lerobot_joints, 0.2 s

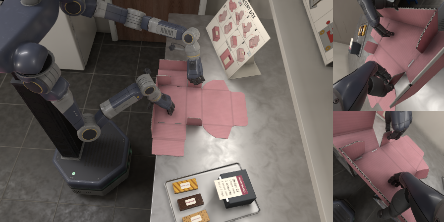R joints 11 25 -38 92 14 -89 17, 468 -54 31, -27 1 -96, 93 25 -26, 84, tips 15 -3 124, 21 96 125, 4 96 125, -12 97 122, -28 97 106. L joints 17 61 -57 48 67 -71 -87, 645 113 59, 36 19 -91, 11 96 24, 1, tips 15 -38 125, 21 -55 126, 4 -52 126, -13 -50 122, -28 -52 110. Torso joints 640. Base. Camera 530 -801 1130, -2 56 -83, 100 6 2
{"right_j1.pos": 11.2, "right_j2.pos": 25.1, "right_j3.pos": -38.3, "right_j4.pos": 91.9, "right_j5.pos": 14.4, "right_j6.pos": -89.0, "right_j7.pos": 17.3, "right_grip.pos": 87, "right_thumb_x.pos": 15.3, "right_thumb_y.pos": -2.6, "right_thumb_z.pos": 124.3, "right_index_x.pos": 20.9, "right_index_y.pos": 96.4, "right_index_z.pos": 125.0, "right_middle_x.pos": 3.9, "right_middle_y.pos": 96.3, "right_middle_z.pos": 125.0, "right_ring_x.pos": -12.3, "right_ring_y.pos": 96.6, "right_ring_z.pos": 121.6, "right_little_x.pos": -27.9, "right_little_y.pos": 97.1, "right_little_z.pos": 106.1, "left_j1.pos": 17.2, "left_j2.pos": 61.4, "left_j3.pos": -57.0, "left_j4.pos": 48.1, "left_j5.pos": 67.1, "left_j6.pos": -70.5, "left_j7.pos": -86.6, "left_grip.pos": 1, "left_thumb_x.pos": 15.0, "left_thumb_y.pos": -37.7, "left_thumb_z.pos": 124.7, "left_index_x.pos": 21.1, "left_index_y.pos": -55.0, "left_index_z.pos": 125.8, "left_middle_x.pos": 3.7, "left_middle_y.pos": -51.9, "left_middle_z.pos": 125.6, "left_ring_x.pos": -12.7, "left_ring_y.pos": -50.0, "left_ring_z.pos": 122.1, "left_little_x.pos": -27.7, "left_little_y.pos": -52.3, "left_little_z.pos": 109.6, "t1.pos": 639.6, "forward.pos": 0.0, "left.pos": 0.0, "turn_left.pos": 0.0}

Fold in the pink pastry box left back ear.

{"right_j1.pos": 11.0, "right_j2.pos": 25.2, "right_j3.pos": -38.1, "right_j4.pos": 89.5, "right_j5.pos": 15.6, "right_j6.pos": -90.3, "right_j7.pos": 17.5, "right_grip.pos": 85, "right_thumb_x.pos": 15.9, "right_thumb_y.pos": -2.5, "right_thumb_z.pos": 124.3, "right_index_x.pos": 20.9, "right_index_y.pos": 96.4, "right_index_z.pos": 125.0, "right_middle_x.pos": 1.9, "right_middle_y.pos": 91.9, "right_middle_z.pos": 127.5, "right_ring_x.pos": -12.2, "right_ring_y.pos": 96.8, "right_ring_z.pos": 121.6, "right_little_x.pos": -27.8, "right_little_y.pos": 97.4, "right_little_z.pos": 106.2, "left_j1.pos": 17.0, "left_j2.pos": 61.6, "left_j3.pos": -57.0, "left_j4.pos": 47.9, "left_j5.pos": 67.1, "left_j6.pos": -70.5, "left_j7.pos": -86.6, "left_grip.pos": 0, "left_thumb_x.pos": 17.0, "left_thumb_y.pos": -53.8, "left_thumb_z.pos": 118.2, "left_index_x.pos": 20.0, "left_index_y.pos": -46.9, "left_index_z.pos": 122.1, "left_middle_x.pos": 4.3, "left_middle_y.pos": -50.2, "left_middle_z.pos": 123.5, "left_ring_x.pos": -12.6, "left_ring_y.pos": -48.6, "left_ring_z.pos": 122.0, "left_little_x.pos": -27.5, "left_little_y.pos": -50.7, "left_little_z.pos": 109.5, "t1.pos": 638.7, "forward.pos": -0.1, "left.pos": 0.0, "turn_left.pos": 0.0}
